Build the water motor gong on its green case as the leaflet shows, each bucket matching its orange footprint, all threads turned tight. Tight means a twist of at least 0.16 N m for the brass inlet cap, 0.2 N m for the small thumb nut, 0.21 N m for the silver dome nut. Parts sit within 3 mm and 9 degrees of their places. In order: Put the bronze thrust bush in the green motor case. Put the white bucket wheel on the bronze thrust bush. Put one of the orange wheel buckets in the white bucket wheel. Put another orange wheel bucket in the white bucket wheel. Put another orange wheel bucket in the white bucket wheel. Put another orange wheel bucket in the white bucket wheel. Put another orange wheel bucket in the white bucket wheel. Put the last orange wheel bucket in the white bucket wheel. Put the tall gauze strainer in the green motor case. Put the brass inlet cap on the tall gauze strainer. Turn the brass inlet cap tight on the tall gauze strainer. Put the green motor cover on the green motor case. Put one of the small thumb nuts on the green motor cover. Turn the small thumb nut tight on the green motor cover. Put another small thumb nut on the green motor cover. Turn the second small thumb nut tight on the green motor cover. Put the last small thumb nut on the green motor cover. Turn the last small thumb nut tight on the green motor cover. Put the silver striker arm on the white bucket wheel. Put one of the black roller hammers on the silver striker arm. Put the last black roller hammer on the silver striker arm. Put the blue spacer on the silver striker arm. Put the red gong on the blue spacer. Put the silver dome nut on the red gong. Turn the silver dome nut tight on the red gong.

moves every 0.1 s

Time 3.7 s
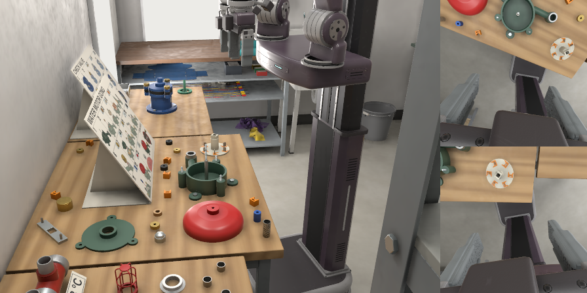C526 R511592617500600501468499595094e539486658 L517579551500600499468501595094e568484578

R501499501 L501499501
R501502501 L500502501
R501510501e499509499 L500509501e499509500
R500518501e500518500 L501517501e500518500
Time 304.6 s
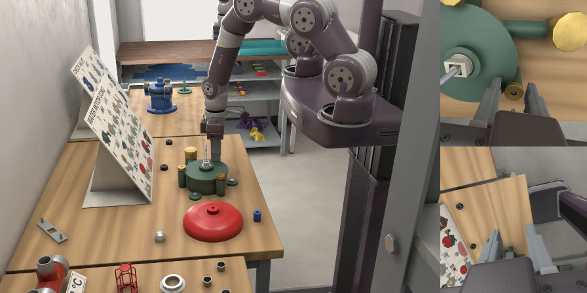C526 R509600623501600501600499509035e559500600 L499658558499600500492500600035e526539540

L501499499501443501500
L501499499500443500500
L501499499500442500500
L501499500501446500500
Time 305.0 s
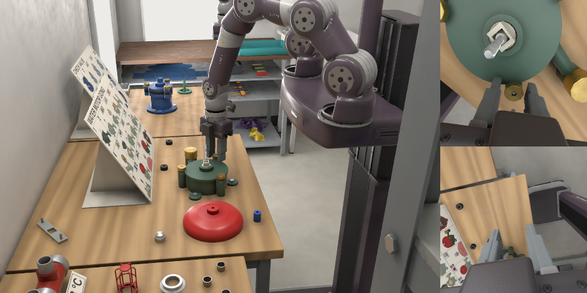C526 R509600623501600501600499509035e559500600 L499658558499600499420500560035e526539540

L500499500501466500500
L500499499500488500500
hold
hold
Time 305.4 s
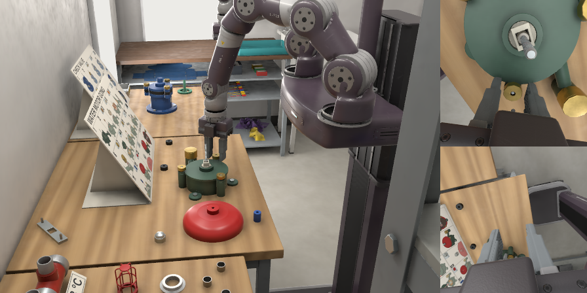C526 R509600623501600501600499509035e559500600 L499658558499600500410500543035e526539540

L501499499500500501465
hold
hold
hold
L501499499500502500500
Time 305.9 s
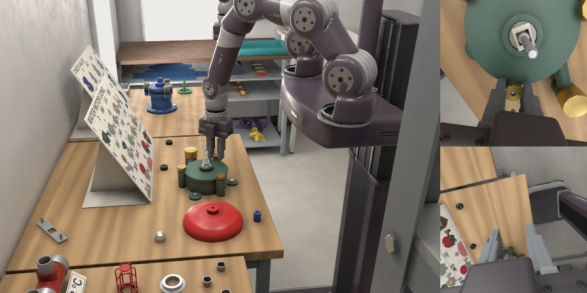C526 R509600623501600501600499509035e559500600 L499658558499600500410499543023e526539540

L501499499500509500500
L501499499500519500500
L501500499500535500500
L501500499500548500500
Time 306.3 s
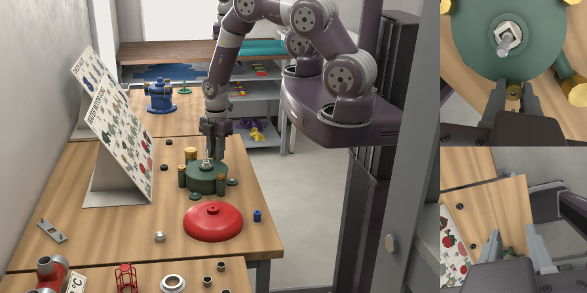C526 R509600623501600501600499509035e559500600 L499658558499600500426499567023e526539540

L501500499500555500500
L502500499500556500500
L502500499500556500500
L502500498499557500500
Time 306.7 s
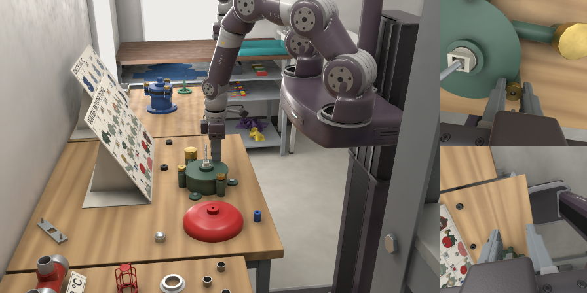C526 R509600623501600501600499509035e559500600 L499658558499600500500500600023e526539540

L502500498499556500500
L502500498499556500500
L502500498499557500500
L502500498499556500500
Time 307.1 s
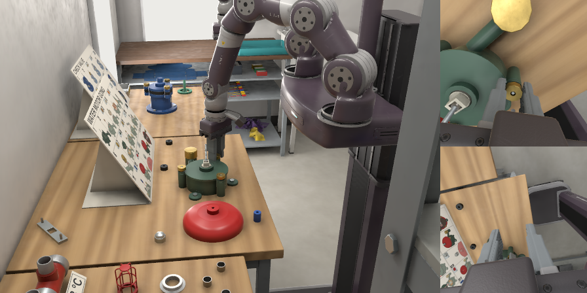C526 R509600623501600501600499509035e559500600 L499658559499600501574500567023e526539540

L501500497499556500500
L501500497499556500500
L501500497499556501500
Re500501500 L501500497499556501500e498498503
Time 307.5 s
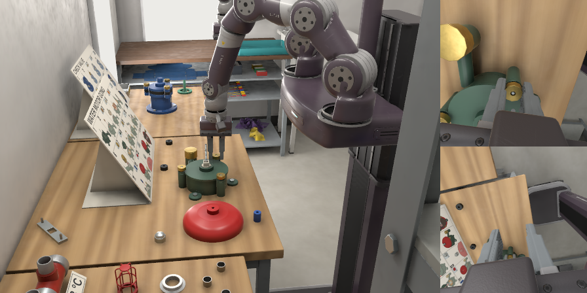C526 R509600623501600501600499509035e559500600 L499658559499600501600501490023e526539540

L500500497499557501500
L500500497499556501500
L500500497499547501500
L500500498499537501500
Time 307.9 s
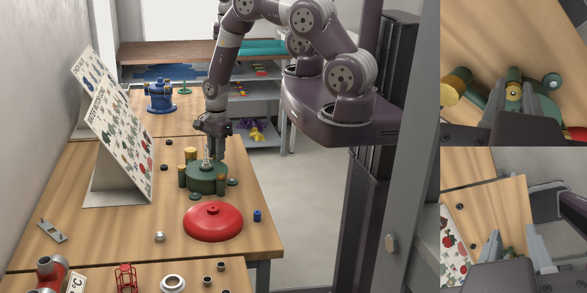C526 R509600623501600501600499509035e559500600 L499658558499600500565501424024e525539540

L500500498499522500500
hold
L501500499500503500500
hold
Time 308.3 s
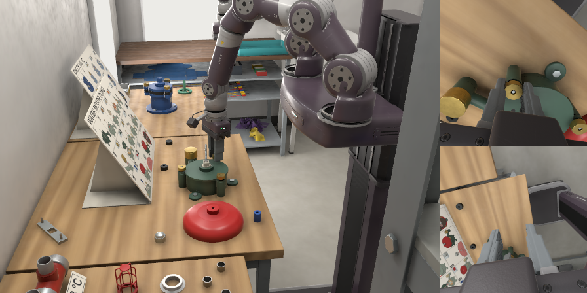C526 R509600623501600501600499509035e559500600 L499658558499600500550500413025e525539541

hold
L501500499500501500511
hold
L501499499
hold
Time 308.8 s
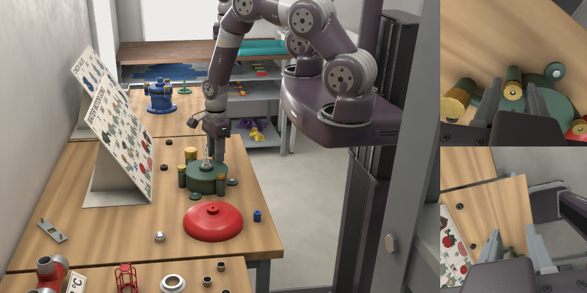C526 R509600623501600501600499509035e559500600 L499658558499600500549500413036e525539541

L501497499
L501487499
L500474498
L499461495500496500500
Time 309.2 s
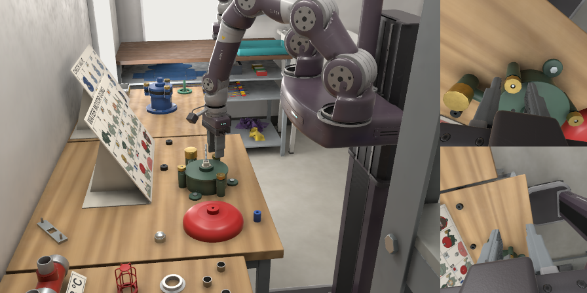C526 R509600623501600501600499509035e559500600 L499653558499600500549500413036e527534539

L496452491500490500500
L491451481500482500500
L486457471500475499500
L481470462500470499500
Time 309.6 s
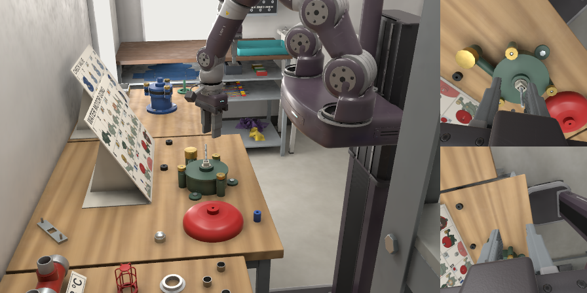C526 R509600623501600501600499509035e559500600 L495633550499600500569501427036e532521529

L476483456500467500500
L474495452500465500500
L474504452499464500500
L475511452499464500500
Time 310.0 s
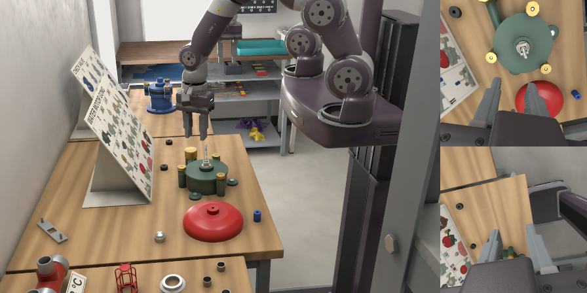C526 R509600623501600501600499509035e559500600 L484630531499600500595501469036e528520518

L476515453499465500500
L476518454500465500500
L476521455500464500500
L477523456499465500500
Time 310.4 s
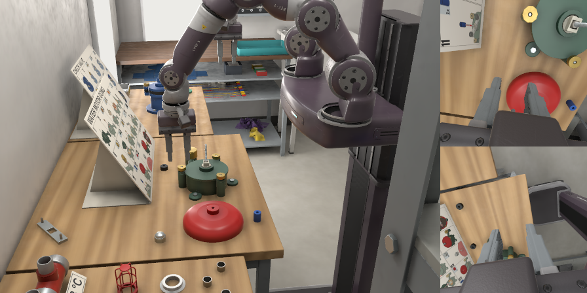C526 R509600623501600501600499509035e559500600 L474637512500600501598500521036e519527508

L477524457499465501500
L477527456499467501500
L477528456499472501500
L479527460499480501500
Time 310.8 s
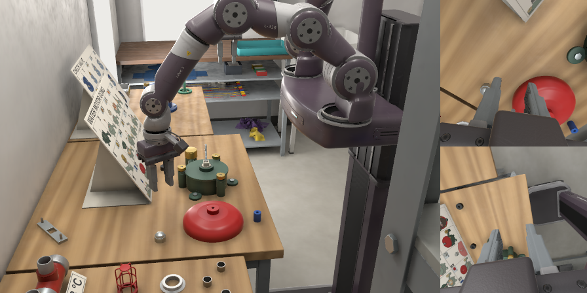C526 R509600622501600501600499509035e559500600 L464648493500600500578500563036e511540497

L482525465499486501500
L486520473500492501500
L491514482
L496507491
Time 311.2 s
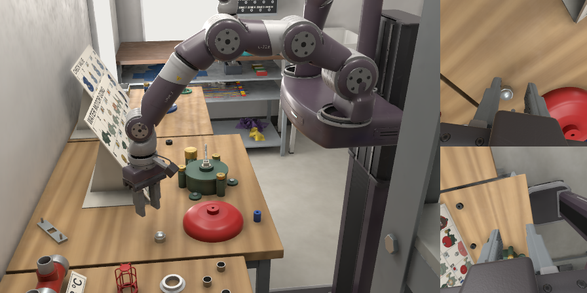C526 R509600622501600501600499509035e559500600 L457657481500600500569500572036e506551490

L499502497
hold
hold
hold
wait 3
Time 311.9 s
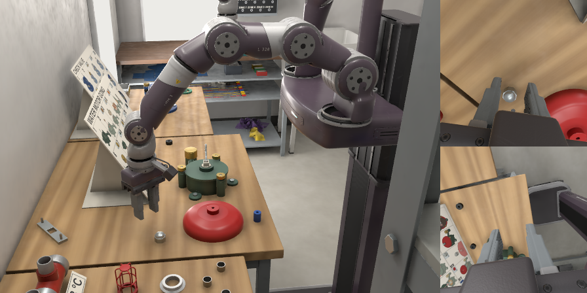C526 R509600622501600501600499509035e559500600 L457658481499600500569501572036e506552490

hold
B503500500
B512499500
L500500500 B525497500
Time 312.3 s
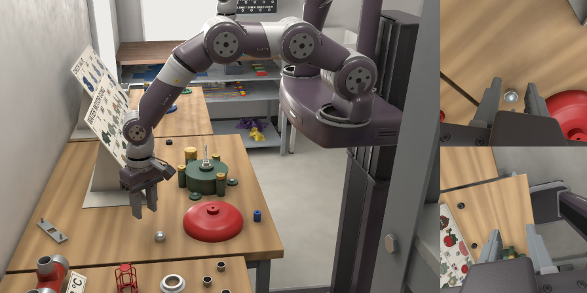C526 R507600622501600501600499509035e557500600 L455657481499600500569501572036e504552490

B537495500
B547494500
B554493500
B557493500
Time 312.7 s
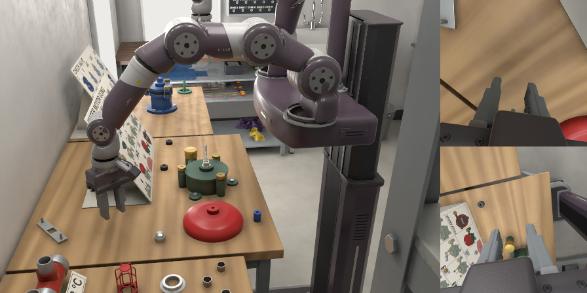C526 R484600623501600501600499509035e538500600 L432658481499600500569501572036e485552490

B556493500
B553493500
B544494500
B535496500
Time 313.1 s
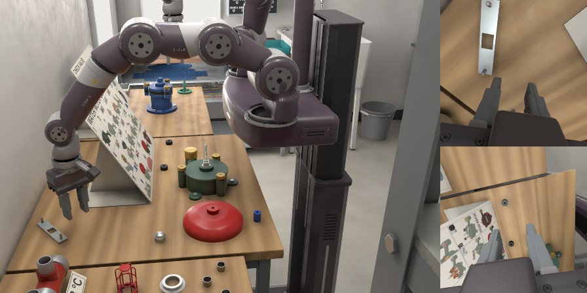C526 R463600623501600501600499509035e516500600 L411658481500600500569500572036e463552490

B524497499
B511499500
hold
hold
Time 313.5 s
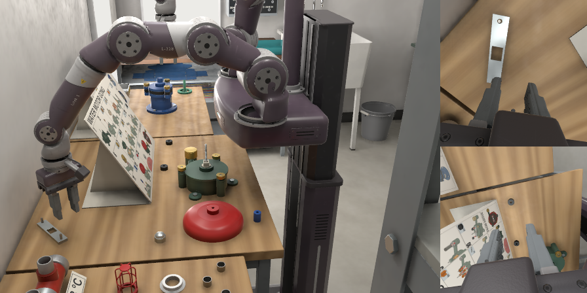C526 R459600623501600501600499509035e510500600 L407658481499600500569501572036e456551490

hold
hold
hold
hold
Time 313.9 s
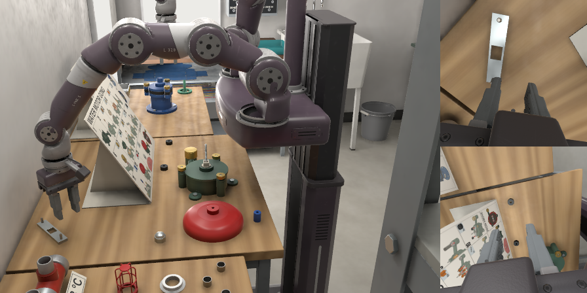C526 R459600622501600501600499510035e509500600 L407658481500600500569500572036e456552490

hold
hold
hold
L495497500500500500505
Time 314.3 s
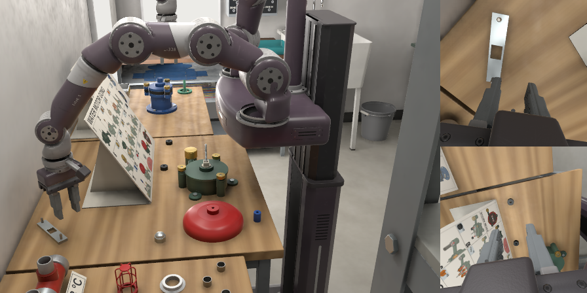C526 R459600623501600501600499509035e509500600 L407658481499600500569501572036e456552490

L487496499
L481501499
L478508499
L481511499
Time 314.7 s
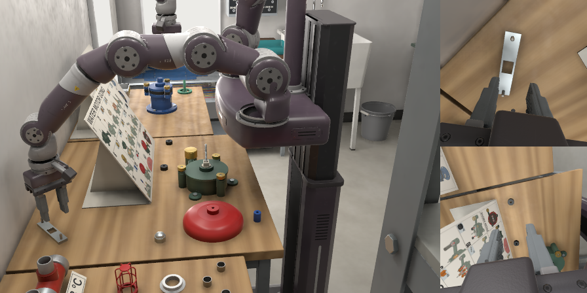C526 R459600623501600501600499509035e509500600 L398659480500600500569500572041e454559490

L486509499
L493504500
hold
L501499500
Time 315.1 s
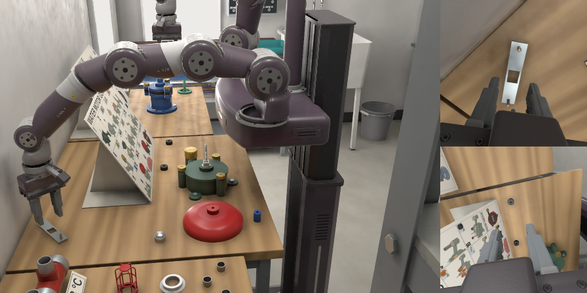C526 R459600623501600501600499509035e509500600 L395661480500600500569500572041e452565490

hold
L501501500
L501506499
L500512499
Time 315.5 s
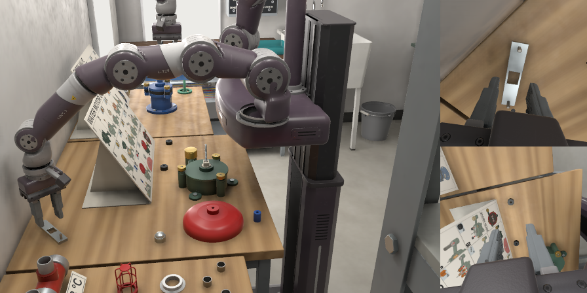C526 R459600623501600501600499509035e509500600 L395663480500600500569501572041e452566490

L501517500
L501519500
L501516500
L501511500
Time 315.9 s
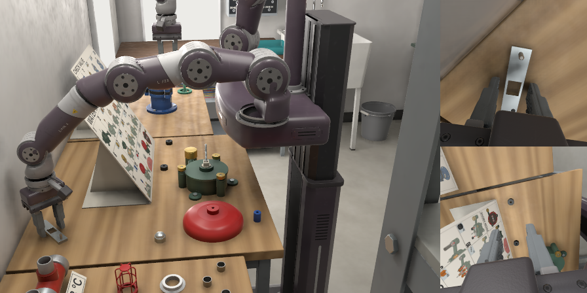C526 R459600622501600501600499509035e509500600 L395671480500600500569500572041e452573490

L501506500
hold
L501499500
hold
L501499500500499500460
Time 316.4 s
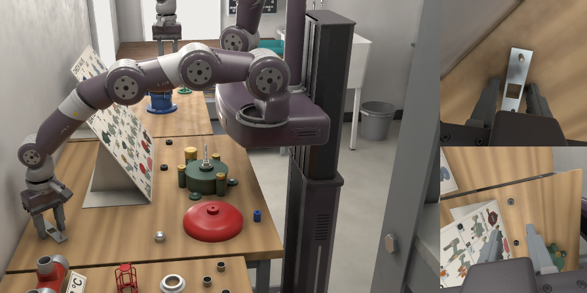C526 R459600623501600501600499509035e509500600 L395672480499600500569501572041e452575490

hold
hold
hold
L503497500500502500500
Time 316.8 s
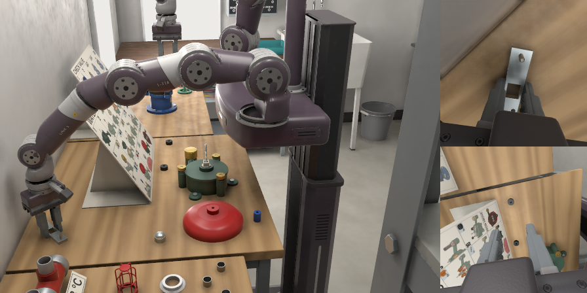C526 R459600622501600501600499509035e509500600 L395672480500600500569500573025e452575490

L510489499500507500500
L517479499500513501500
L525470498500519500500
L531464498500523499500
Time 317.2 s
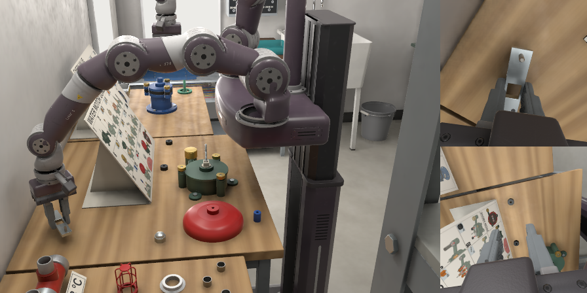C526 R459600622501600501600499509035e509500600 L403663479499600500583501556025e454562489

L533462498500525499500
L533462498500525499500
L531465497500524499500
L528468498500522499500
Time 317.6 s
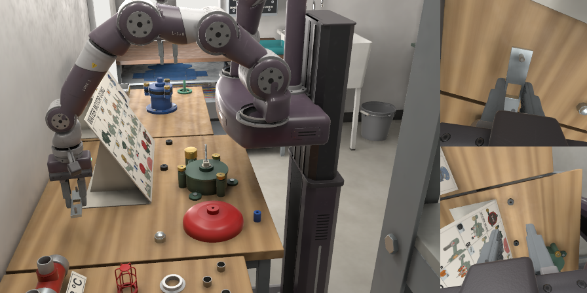C526 R459600623501600501600499509035e509500600 L416648479499600500597501523025e462541489

L522476498500517499500
L515483499500511499500
L507491499500505500500
hold
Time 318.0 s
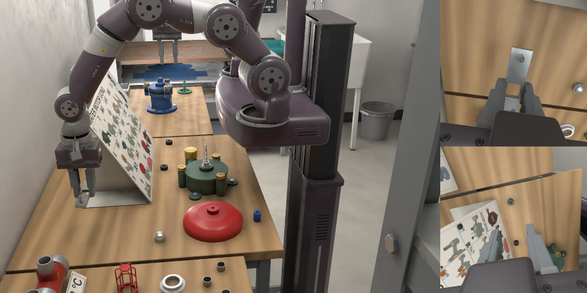C526 R459600622501600501600499509035e509500600 L421642478499600500600501509025e467533489

L501499500
hold
hold
B493498500
